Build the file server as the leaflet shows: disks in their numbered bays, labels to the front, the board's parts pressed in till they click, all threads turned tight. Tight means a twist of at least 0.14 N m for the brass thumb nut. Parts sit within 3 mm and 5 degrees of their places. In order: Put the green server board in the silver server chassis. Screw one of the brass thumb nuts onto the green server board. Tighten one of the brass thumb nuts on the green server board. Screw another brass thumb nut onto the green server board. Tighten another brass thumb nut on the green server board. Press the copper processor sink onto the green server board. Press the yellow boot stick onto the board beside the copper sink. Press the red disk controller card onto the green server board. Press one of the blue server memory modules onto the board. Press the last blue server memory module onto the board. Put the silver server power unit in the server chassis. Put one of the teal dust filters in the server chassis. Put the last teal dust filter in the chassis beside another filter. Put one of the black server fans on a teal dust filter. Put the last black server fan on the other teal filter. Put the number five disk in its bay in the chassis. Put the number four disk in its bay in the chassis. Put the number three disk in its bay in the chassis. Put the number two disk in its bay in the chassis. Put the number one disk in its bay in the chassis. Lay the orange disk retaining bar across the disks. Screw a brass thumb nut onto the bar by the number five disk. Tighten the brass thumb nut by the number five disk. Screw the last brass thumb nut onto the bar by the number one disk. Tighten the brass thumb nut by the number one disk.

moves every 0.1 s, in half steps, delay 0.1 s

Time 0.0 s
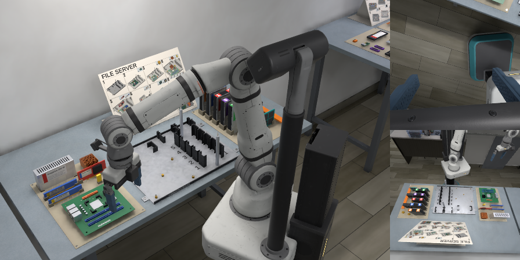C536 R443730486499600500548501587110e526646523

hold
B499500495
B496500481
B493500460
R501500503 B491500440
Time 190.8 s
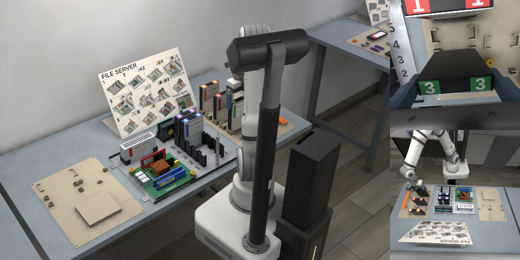C536 R542764663501600501579499561101e543655585

R432446445
R427458439
R422464435
R419468432
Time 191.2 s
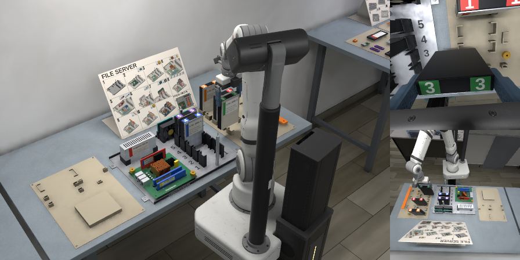C536 R528754652500600501579499561101e540650573

R419480432
R419492432
R420496435
R425496438
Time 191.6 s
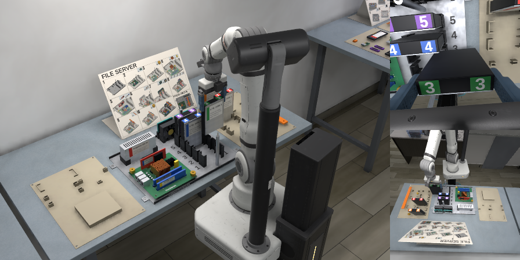C536 R510751637500600501579499561101e537647561

R439498449
R454500460
R473502479
R490504491
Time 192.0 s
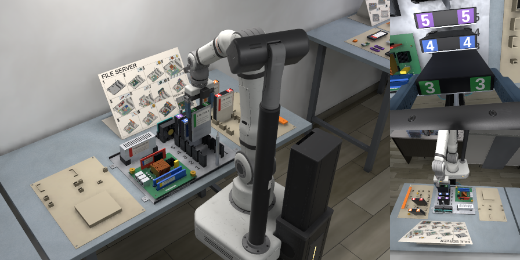C536 R498752627500600501579500561101e535646556

R499504497
hold
hold
hold
R500504500
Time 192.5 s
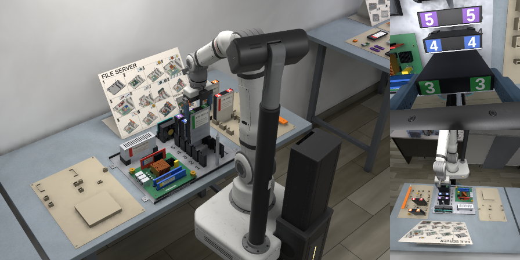C536 R498753627500600501579500561101e535646556

R500516500497500501500
R500528500
R500534500
R500540500
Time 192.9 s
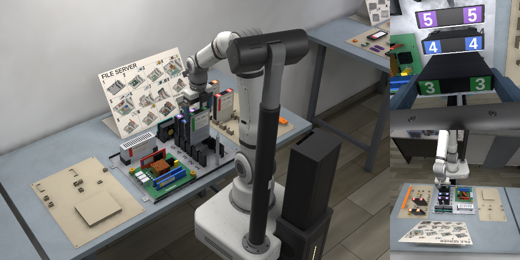C536 R498757627499600500579501561101e534646558

R501544498
R500542500
R501534498
R501516498
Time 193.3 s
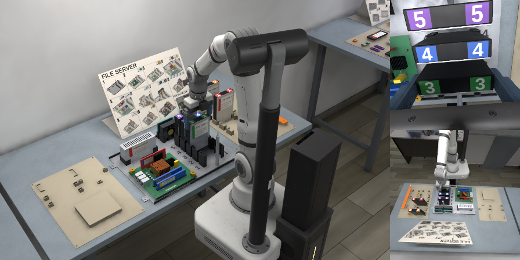C536 R497767627499600500579501561101e531648564

hold
R500498500
hold
R500496500
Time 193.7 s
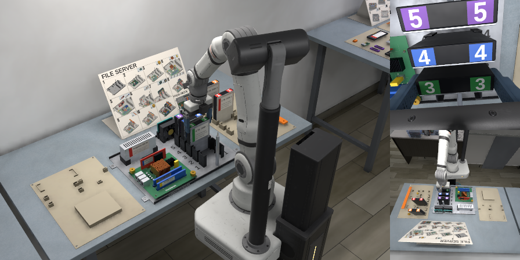C536 R498769627499600500579501561101e530648565

hold
hold
hold
R500500500500500500510
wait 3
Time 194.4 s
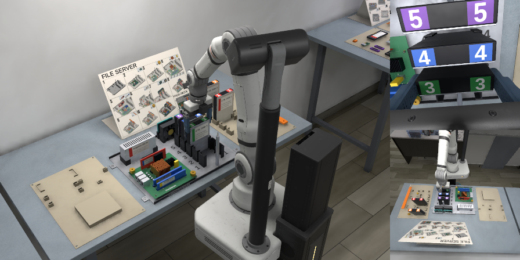C536 R497769627499600500579501561103e530648565

R501498498
R501480498
R501460503
R506450527
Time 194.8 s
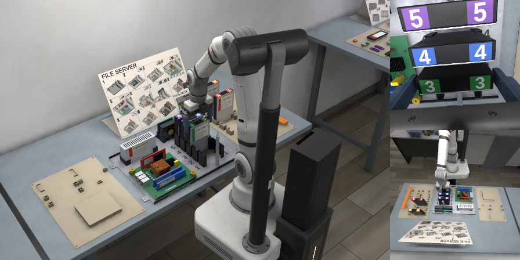C536 R497768627499600500579501561110e531648564

R511454558
R514472586500500500500
R518490602
R520500609
